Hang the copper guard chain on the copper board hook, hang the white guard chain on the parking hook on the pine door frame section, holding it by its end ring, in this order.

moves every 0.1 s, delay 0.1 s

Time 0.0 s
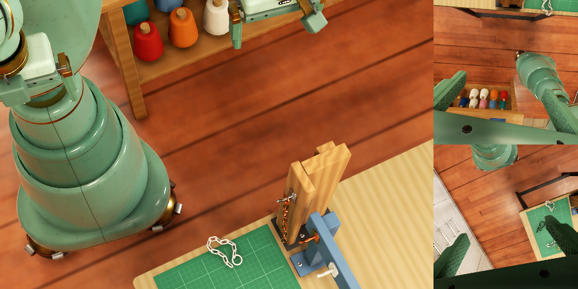C567 R436709353501600500596499528110e364661346 L521726392500600499404499473110e531676464

hold
B501500502
B505501508
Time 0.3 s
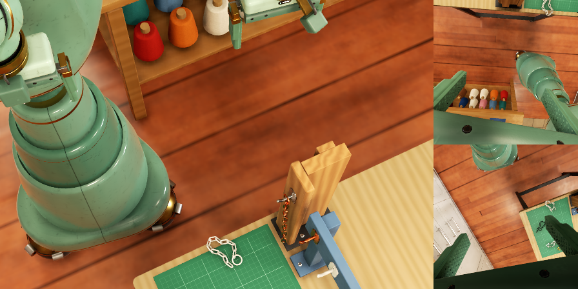C567 R436709353501600500596499528110e364661346 L521726392500600499404499473110e531676464

R500500500 L500500500 B509503516
B513504525
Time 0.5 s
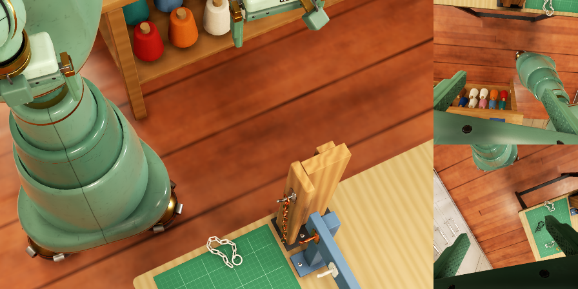C567 R439709353501600500595499530110e368661344 L523725394500600499404500471110e531676465

B517505532
B521506538
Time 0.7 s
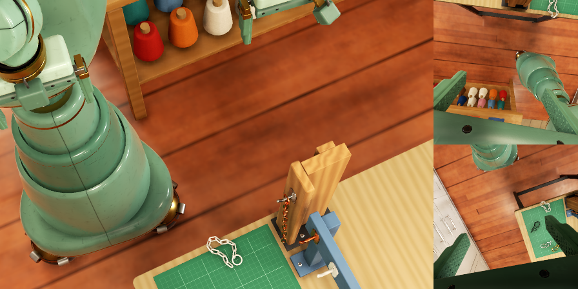C567 R444709351501600500594499533110e370661342 L526726395500600499405499467110e531676467

B524507543
B526508548
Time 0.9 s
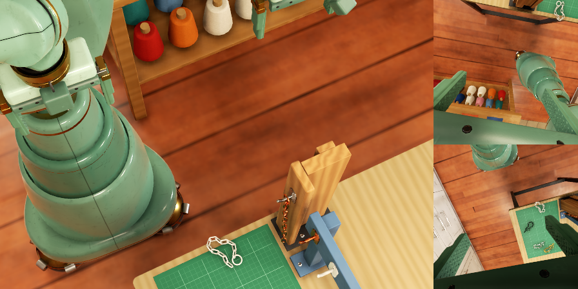C567 R453709350501600500591499541110e383661333 L532725400500600499408499460110e532677472

B528508552
B529509554
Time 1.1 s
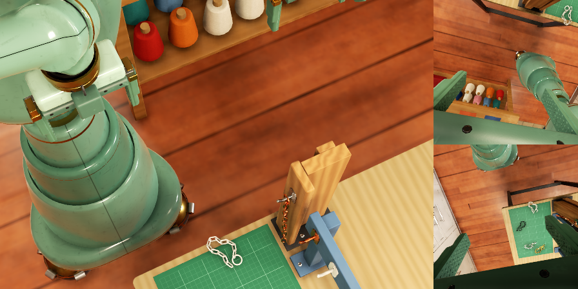C567 R461709349501600500589499546110e389661330 L536726404500600499411499455110e532677475

B529509554
B529509552
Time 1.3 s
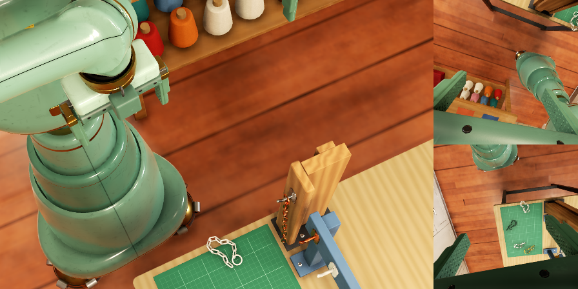C567 R471709348501600500585499553110e401661323 L542726409500600499415499447110e532677480

B528508551
B526508548
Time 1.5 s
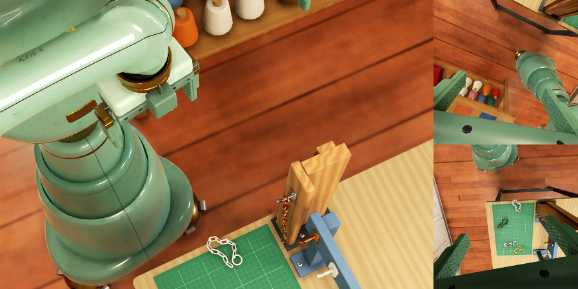C567 R481709349501600500580499560110e413661318 L547726415500600499419499441110e531677484

B524507543
R499499501 B520506537
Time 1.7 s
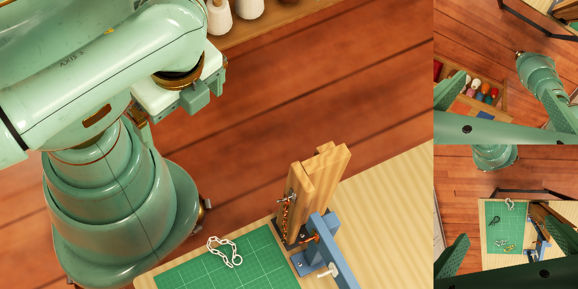C567 R490709350501600500576499565110e425661314 L551726421500600499424499435110e530677489

B517505530
B513503523
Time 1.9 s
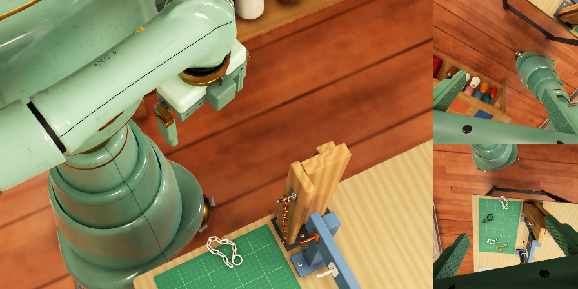C567 R499709351501600500571499570110e438661311 L555726426500600499428499430110e529677494

B508502515
B504501507
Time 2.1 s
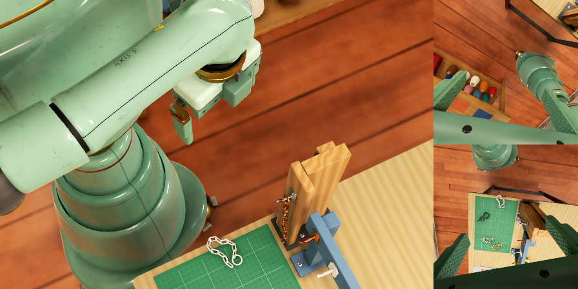C567 R501709352501600500570499572110e441661310 L556726428500600499430499429110e528677494

hold
hold
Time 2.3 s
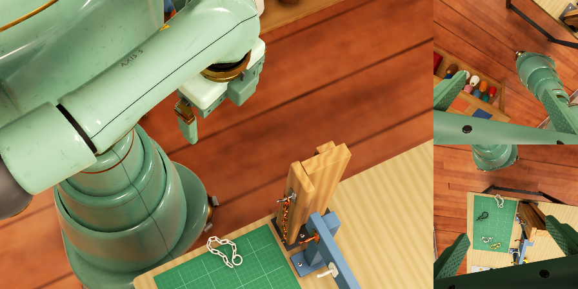C567 R502709352501600500569499572110e443661310 L556726428500600499430499428110e528677495

hold
hold
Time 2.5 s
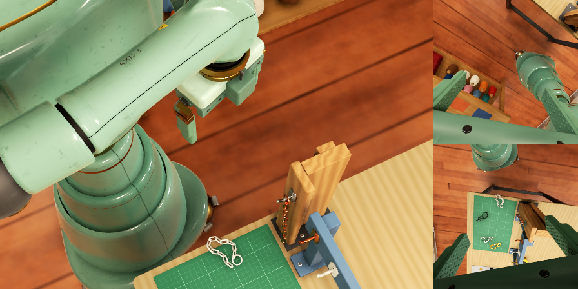C567 R502709352501600500569499572110e443661310 L555726428500600499430499428110e528677495

R501510496503510495500
R501521492507520489500
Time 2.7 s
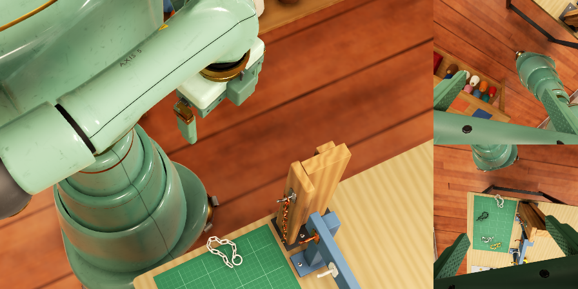C567 R502710352502600501571498571110e443661310 L556726428500600499430499428110e528676495

R501525490509523488500
R502524490510522489491
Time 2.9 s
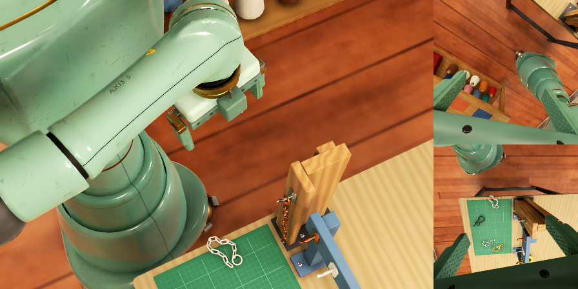C567 R502715350512599506581487557110e440666304 L556726428500600499430499428110e528677495

R503524491511522489500
R503524492512523489487
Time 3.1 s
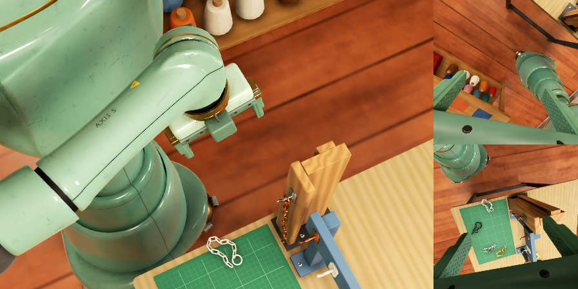C567 R503721347521597511588476541101e437672297 L555726428500600499430499428110e528677495

R503524492513522490500
R503524491514521491489
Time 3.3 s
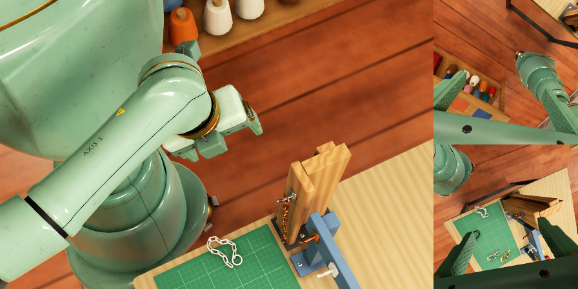C567 R504726346532594515591466523090e433679291 L556726428500600499430499428110e528677495

R504524491515521492500
R504524491516521492490
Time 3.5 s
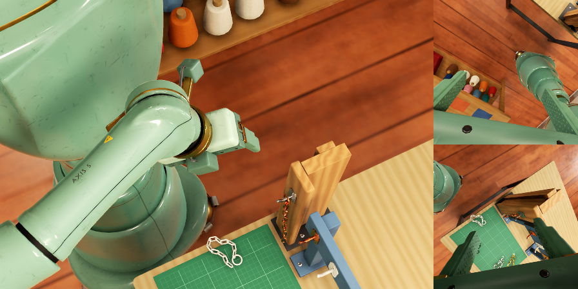C567 R505731343540589519591458504079e429687286 L555726428500600499430499428110e528677495

R504524492517520492500
R504524492518519493489
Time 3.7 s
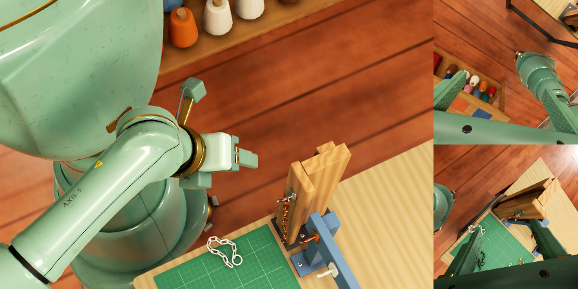C567 R506737341549584523587453484069e425695283 L556726428500600499430499428110e528677495

R505524492519518493500
R506524492520517493489
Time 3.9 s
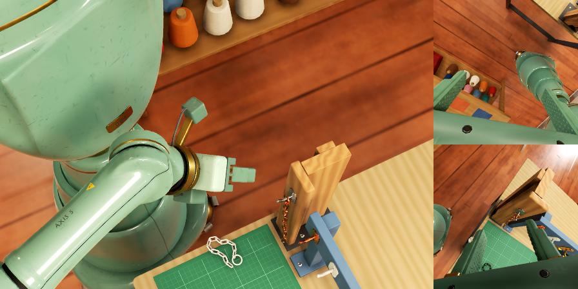C567 R507742340557578527581452466058e420705280 L555726428500600499430499428110e528677495

R506524493521517494500
R506523493522516495491
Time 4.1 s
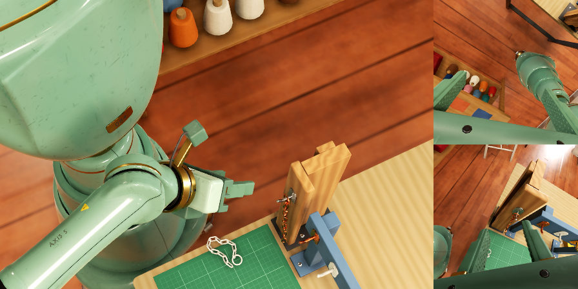C567 R508748338565570531573455448047e415714279 L555726428500600499430499428110e528677495

R507524493522514495500
R508524494523514495500
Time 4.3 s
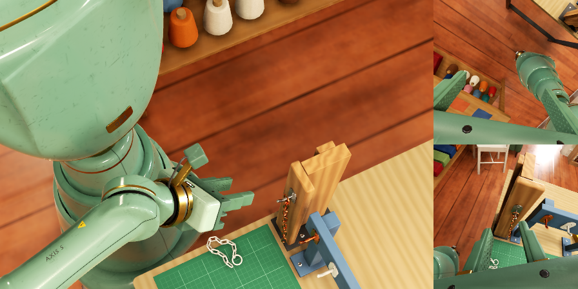C567 R510753336571562534565463433038e410724280 L556726428500600499430499428110e528677495

R509523494524513495500
R511523496524512495500
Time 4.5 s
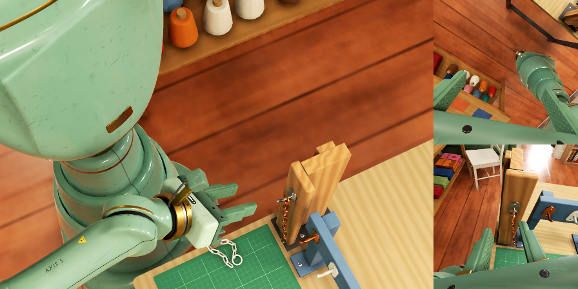C567 R511758335576553537556474421038e406733282 L555726428500600499430499428110e528677495

R513521498523510495500
R513517501521508496500
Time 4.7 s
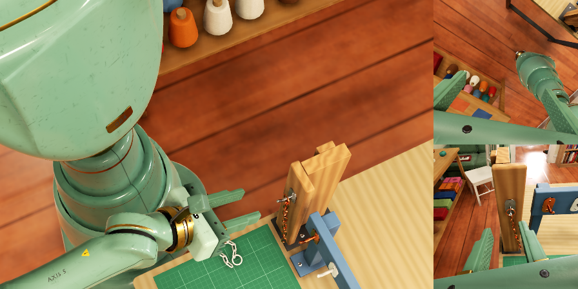C567 R514763334581543539548487413038e402741286 L555726428500600499430499428110e528677495

R508509501513505498500
R503503500505502499500
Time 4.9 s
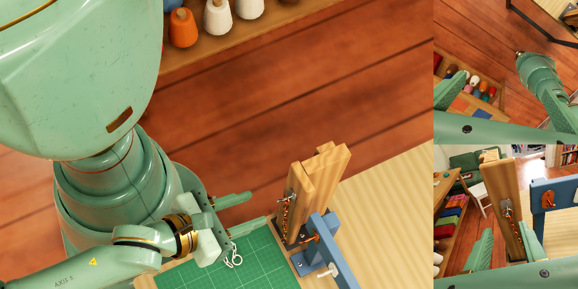C567 R517767334584536540544499410038e401748289 L556726428500600499430499428110e528676495

hold
hold
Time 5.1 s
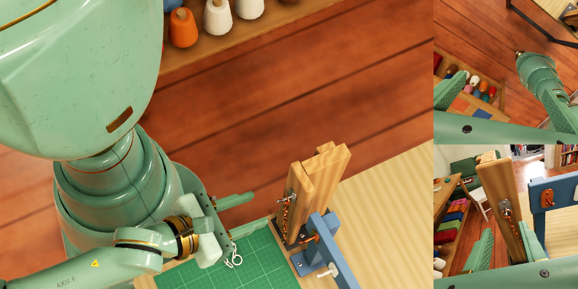C567 R517767334585534540543501410038e401749290 L556726428500600499430499428110e528676495

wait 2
R500499501
R500499502
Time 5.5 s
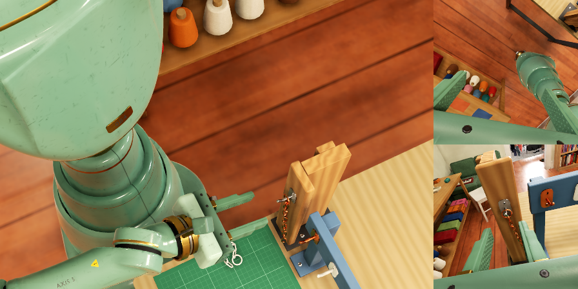C567 R517767334585534540543500410038e401749291 L556726428500600499430499428110e528676495

hold
hold
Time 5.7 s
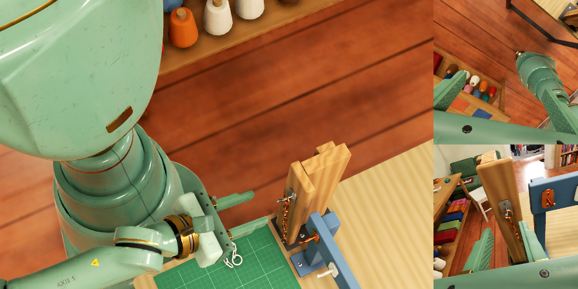C567 R517767334585534540543500410038e401749291 L555726428500600499430499428110e528676495

hold
R512504505500500500497
R523508509
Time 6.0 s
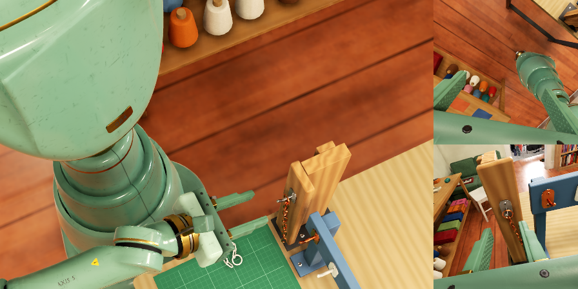C567 R517767334585534540543500410038e401749291 L556726428500600499430499428110e528676495

R524507510
R520506507499500500495
